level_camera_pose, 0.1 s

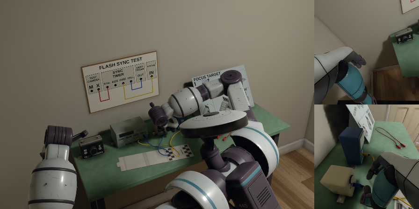R -9 1104 1577, -29 87 40, 93 16 32, 9, tips 24 37 133, 26 78 135, 9 55 83. L -436 836 959, 0 100 0, 72 0 -69, 119, tips 22 14 152, 30 -130 154, 6 -130 154. Base. Camera 1162, -3 50 86, 100 6 0
R498776644471587540593516532009t500500500i500500500m500500500 L391709490500600500572500431119t500500500i500500500m500500500 B500500500

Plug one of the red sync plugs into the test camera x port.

R502775635471587539593516532009t500501500i500501500m499500507
